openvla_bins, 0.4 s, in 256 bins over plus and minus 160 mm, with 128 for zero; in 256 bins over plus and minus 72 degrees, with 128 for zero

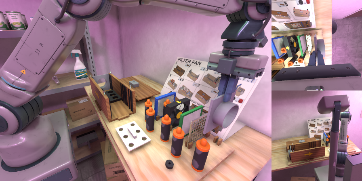R 259 17 365, 4 90 43, 49 35 -80, 5. Base. Camera 416, -4 -90 -42

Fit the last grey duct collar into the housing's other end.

100 78 122 129 128 127 1 128 128 128
